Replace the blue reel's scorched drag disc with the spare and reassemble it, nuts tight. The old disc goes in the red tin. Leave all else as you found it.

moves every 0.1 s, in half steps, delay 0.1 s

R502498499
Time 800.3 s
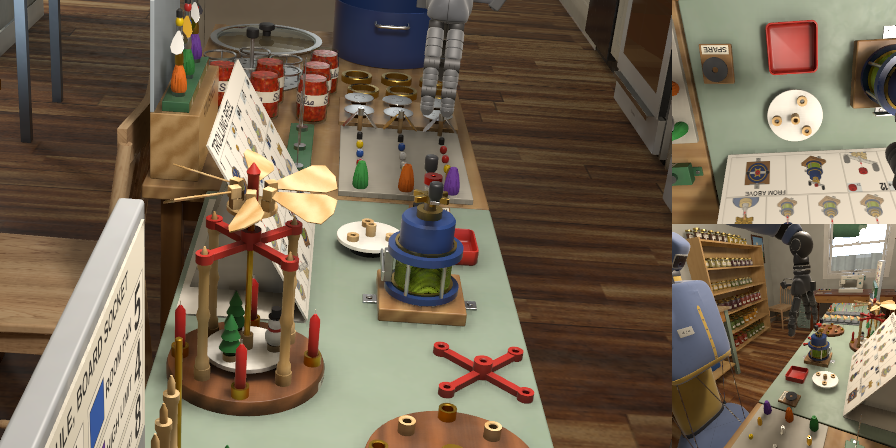C524 R551630678501600500486500401152t500408677i515590678m485590678e619527765

B500504500
B502513500
B504526500
B505538500
B506547500
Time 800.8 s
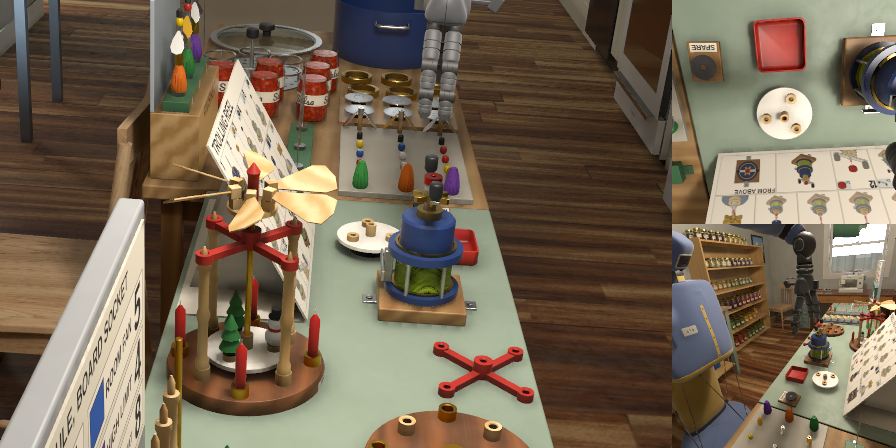C524 R549630670501600499486499401152t500408677i515590678m485590678e617527759

B507555500
B507560500
B507562499
B507560500
B507556500
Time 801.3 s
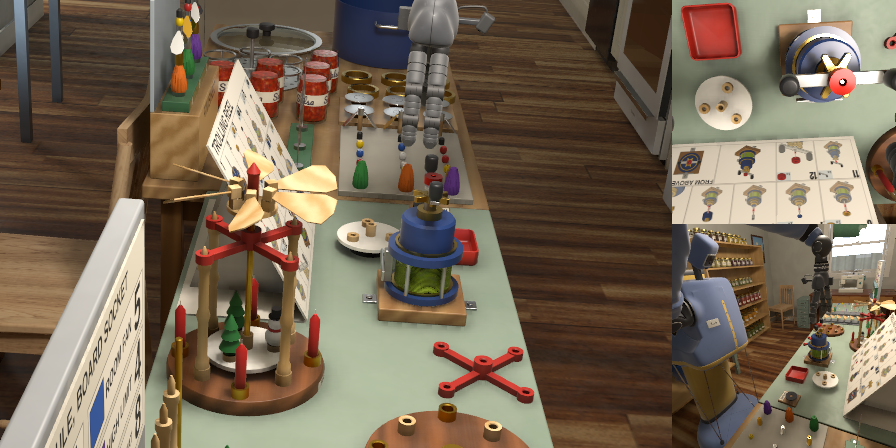C524 R541630640501600500486500401152t500408677i515590678m485590678e609527730

B506549500
B505539500
B504527500
B502514500
hold
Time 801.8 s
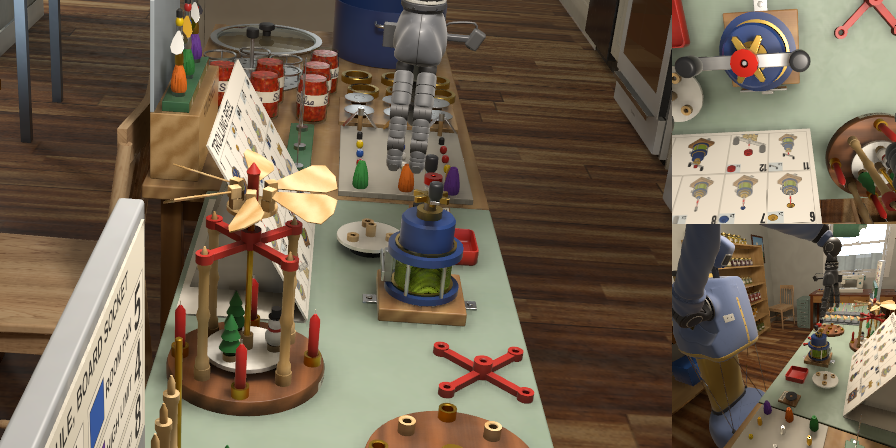C524 R535630619501600500486500401152t500408677i515590678m485590678e603527707

hold
hold
hold
hold
hold
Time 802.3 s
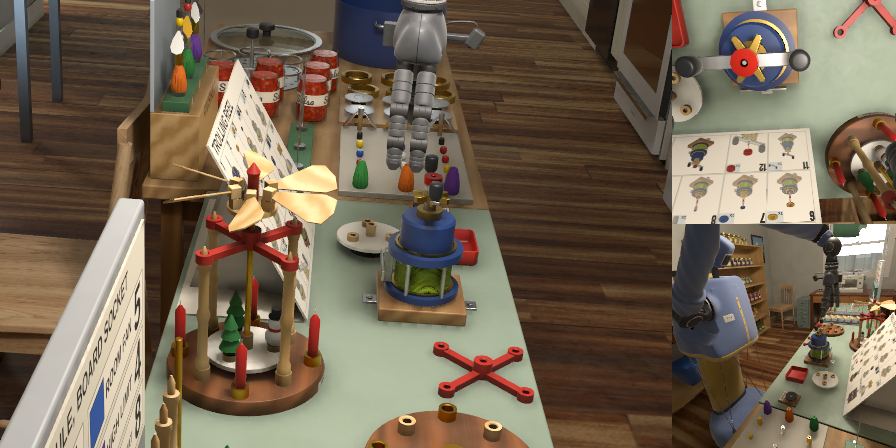C524 R535630619501600500486500401152t500408677i515590678m485590678e603527706

hold
hold
hold
hold
hold
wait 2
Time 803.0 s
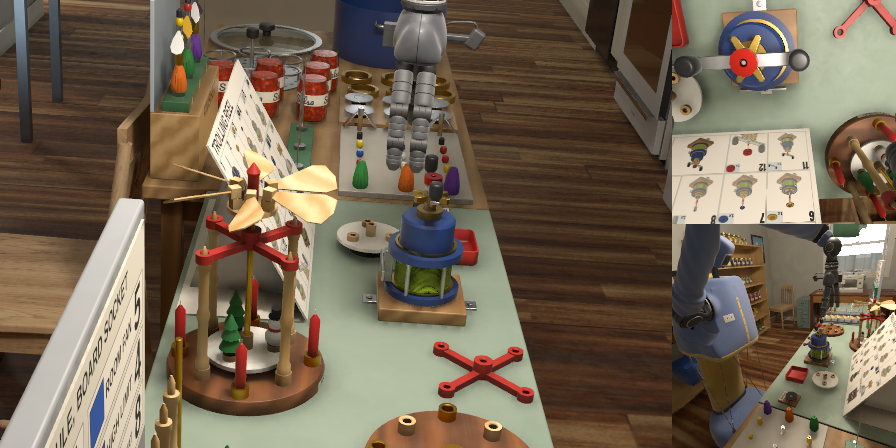C524 R535630619501600500486500401152t500408677i515590678m485590678e603527706

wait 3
R502496499500496500500t500501500i500499500m500499500
R509484504502478500500t500509500i500491500m500491500
R516470510501456502500t500512500i500488500m500488500
R525466517500438502500t500511499i500489499m500489499
R529468522500426500500t500508499i500490499m500490499e544462513
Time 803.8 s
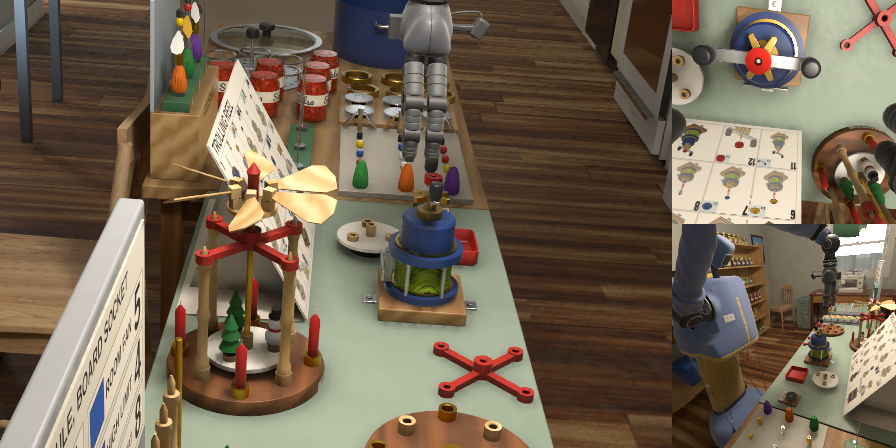C524 R537626621500600500509500400138t500419677i515579679m485579679e606524707

R533476525502424500500t500506500i500489500m500489500e547462512
R533480525502426500500t500506500i500488500m500488500e544468515
R532490527500432498500t500506500i500488500m500488500e536476522
R529500524500442498500t500507500i500488500m500488500
R519514513500466500500t500508500i500488500m500488500
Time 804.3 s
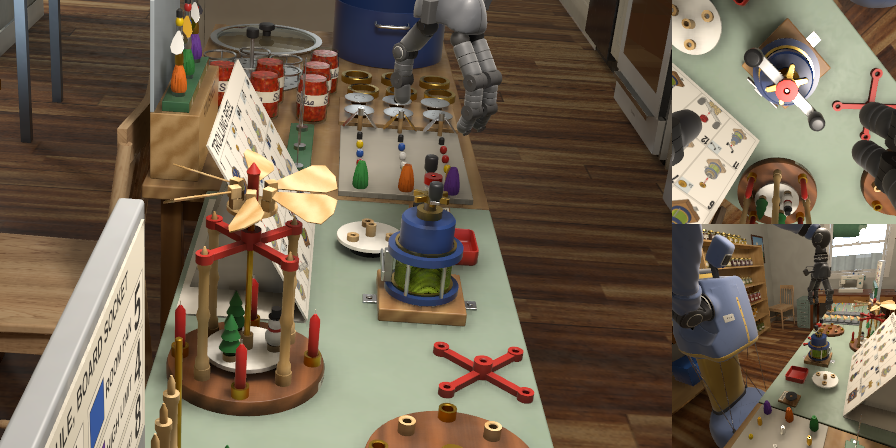C524 R545621629500600500570500429110t500429677i515562678m485562678e618514712

R507520504t500509500i500488500m500488500
R500514498t500509500i500488497m500488497
Rt500509500i500488491m500488491
R505498497502500500500t500510500i500487485m500487485
Rt500510500i500488486m500488486
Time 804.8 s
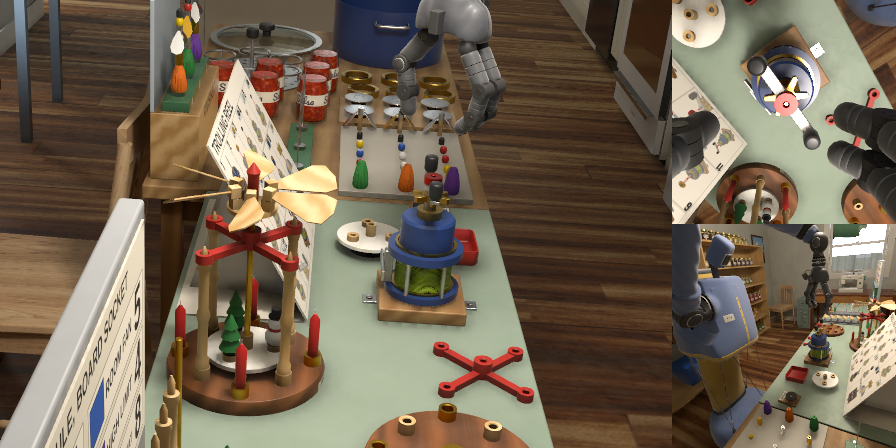C524 R547625630500600500577500436076t500443677i515541672m485541672e619514715

R503498497500500500500t500511494i500489491m500489491
Rt500512489i500497497m500497497
R500498498t500512484i500496499m500496499
Rt500512488
Rt500509493
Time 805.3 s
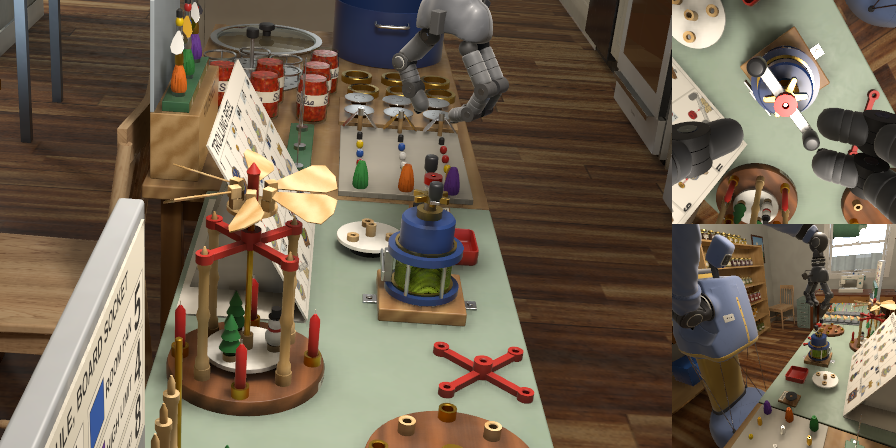C524 R547625630500600500577500436044t500463663i515530660m485530660e619514715

Rt500504500i500499500m500499500
Rt500500503i500494498m500494498
Rt500495502i500499500m500499500
R501502496t500504497i500499500m500499500
R501520496t500504497i500502501m500502501
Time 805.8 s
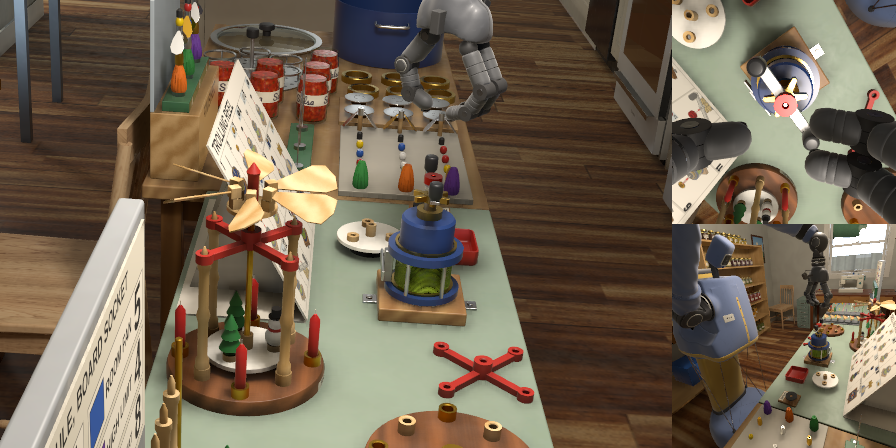C524 R547625630500600500577500436037t500466661i515526659m485526659e619514715

R499542496
R496566493
R494580490e457536497
R496568493
R500544494
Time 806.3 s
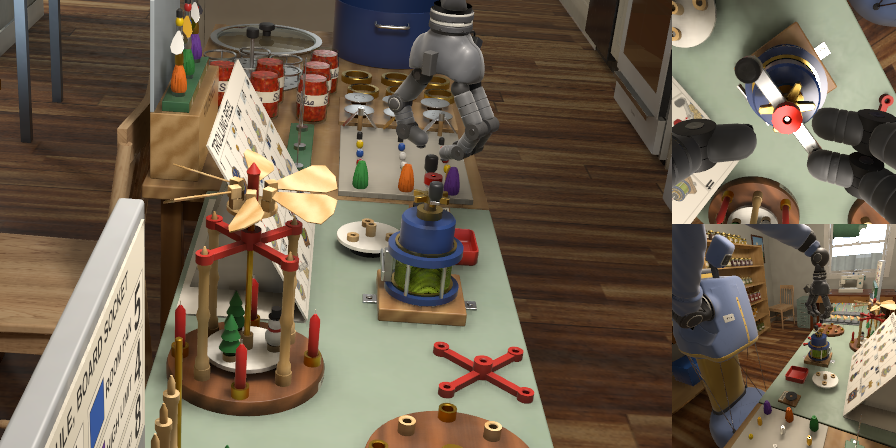C524 R545641629500600500577500436034t500471658i515527660m485527660e611520715

R503520497
R502504499
hold
hold
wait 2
R503496497
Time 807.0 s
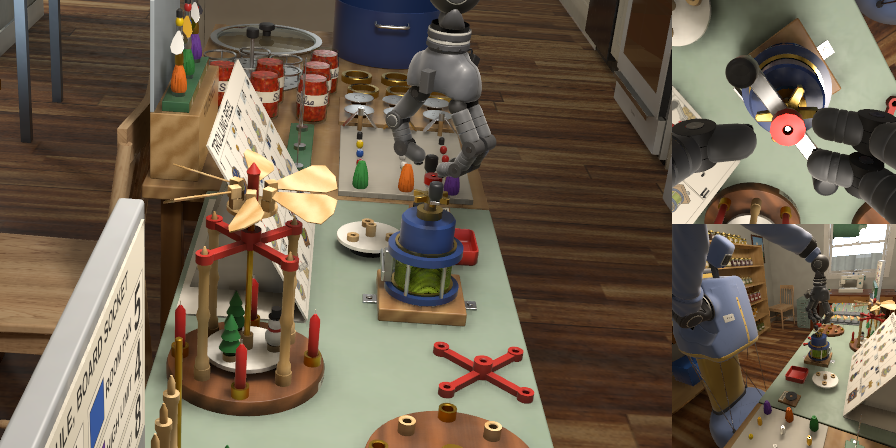C524 R545645629500600500577500436034t500471658i515527660m485527660e608523715

R503496495
R503496495
hold
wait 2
R502502499
R502508499
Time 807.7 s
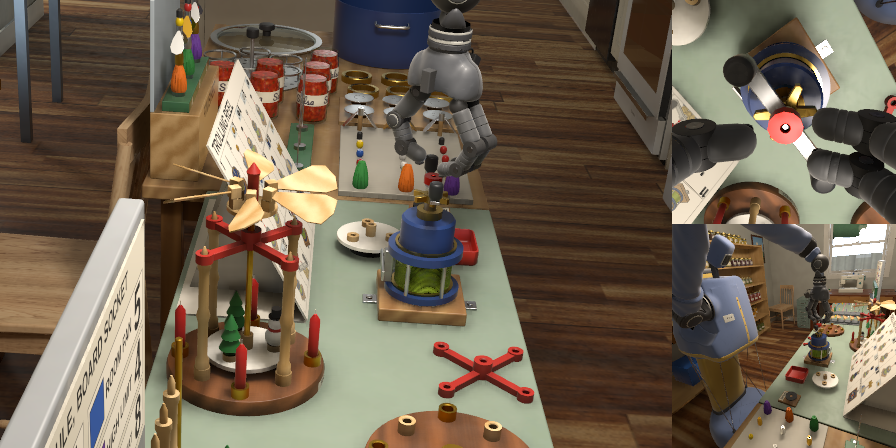C524 R545645628500600500577500436034t500471658i515527660m485527660e608523715

R500510498
R500508498
R501508496
R503508497
R502510499
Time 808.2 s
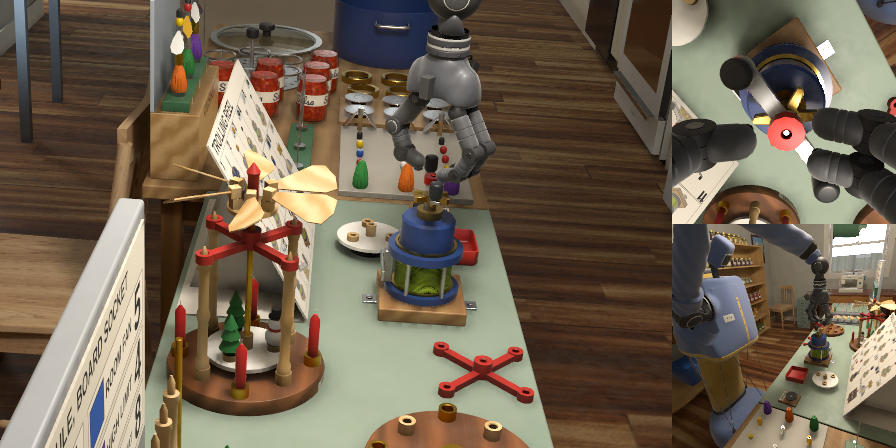C524 R545648628500600500577500436034t500471658i515527660m485527660e607525715

R502508499
R500508498
R501508496
R503508497
R502508499
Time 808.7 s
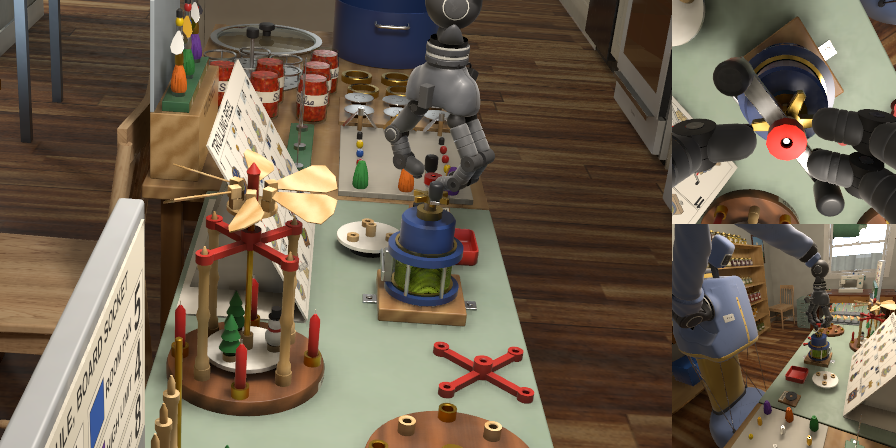C524 R545651628500600500577500436034t500471658i515527660m485527660e605526715

hold
R502498499
R501498496m500501501
R501498496
hold
hold
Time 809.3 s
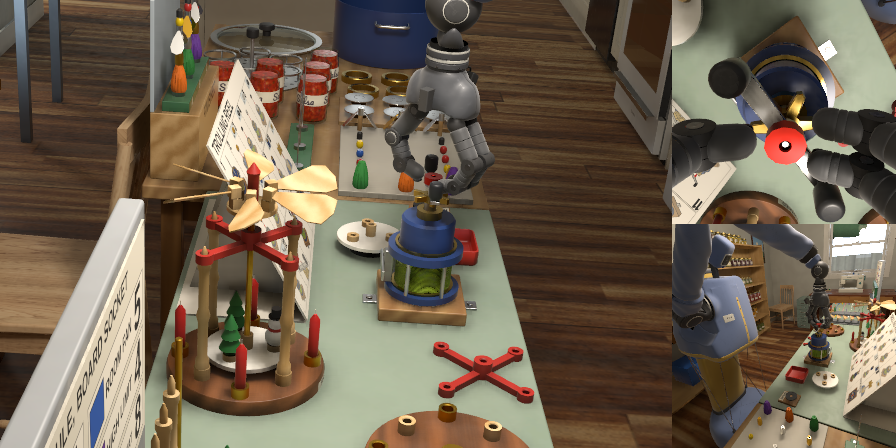C524 R546652628500600500577500436034t500471658i515527660m485527660e605527715

hold
Rt500504500i500497500m500498501
Rt500505500i500495500m500495500
Rt500505500i500495500
R500498498t500503500i500495500m500495500
Rt500503500i500495500m500495500
Ri500495500m500495500
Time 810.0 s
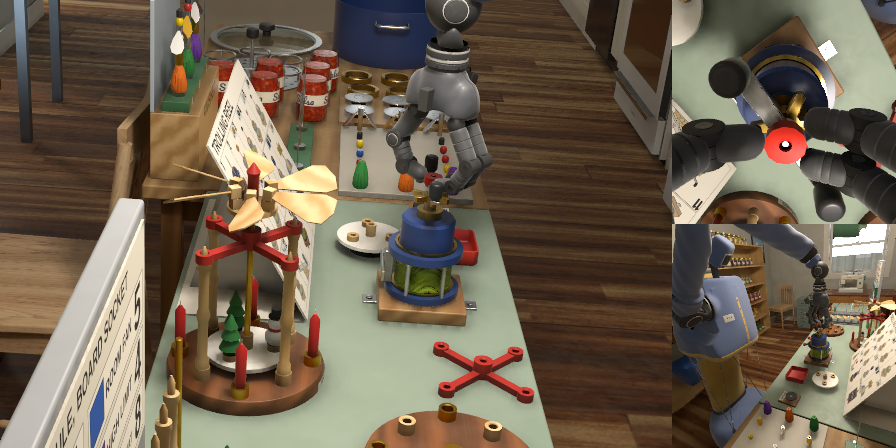C524 R545652628500600500577500436022t500476659i515521660m485521660e605527715

Rt500498500i500495500m500495500
Rt500498500i500499500m500495500
Rt500503498i500498498m500498499
Rt500512494i500491495m500493495
Rt500519490i500485492m500487492
Rt500514493i500488494m500489494
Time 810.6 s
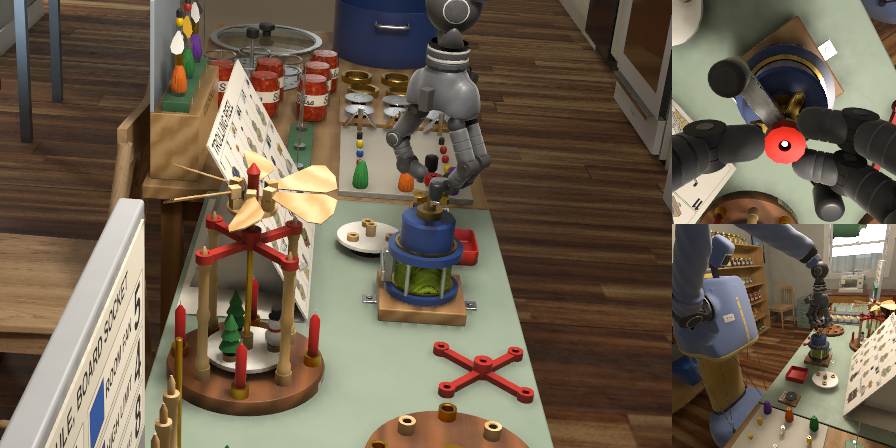C524 R545652628500600500577500436016t500478658i515517659m485516660e605527715

R503496497500496500500t500514492i500488494m500488494
R501494496500474500500t500516491i500486493m500486493
R501492496502446500500t500518489i500485492m500485492
R501492494502432500500e514480479
R501492494500430500500t500519489i500483491m500484491e516478479
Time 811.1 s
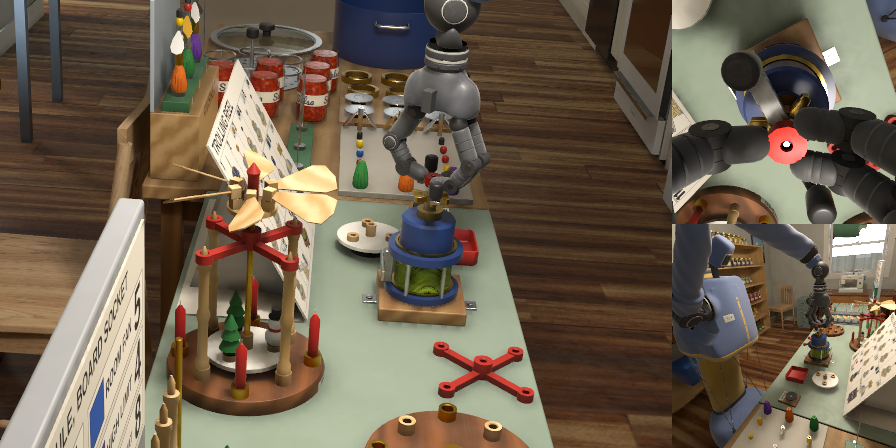C524 R545652628500600500588500453012t500480657i515515659m485515659e606525714

R501492494500430500500e515480481
R501494496500428500500e515482481
R501494496500428500500
R501494496502430500500
R501494496502430500500
